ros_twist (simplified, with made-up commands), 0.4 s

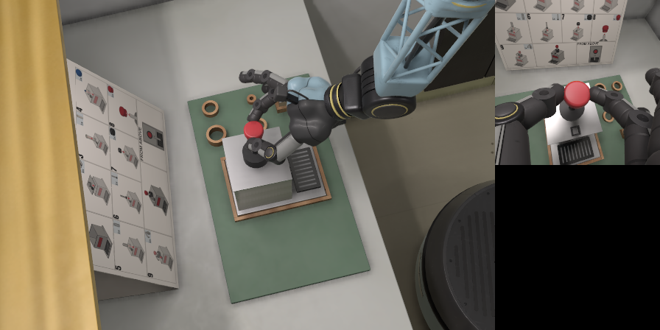R 760 9 259, 77 -5 -64, 1 -100 8, 28, tips 0 -28 175, 30 95 176, 0 24 177, -30 96 176. Camera 670 555 1307, 9 -41 -91, -100 -6 -7

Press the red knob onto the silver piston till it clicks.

twist: {linear: {x: 0.002, y: 0.002, z: -0.019}, angular: {x: 0.00, y: 0.00, z: 0.01}}
gripper: {position: 0.013}
thumb: {thumb_x: 0.000, thumb_y: 0.000, thumb_z: 0.000}
index: {index_x: 0.000, index_y: 0.000, index_z: 0.000}
middle: {middle_x: 0.000, middle_y: 0.000, middle_z: 0.000}
ring: {ring_x: 0.000, ring_y: -0.003, ring_z: 0.001}
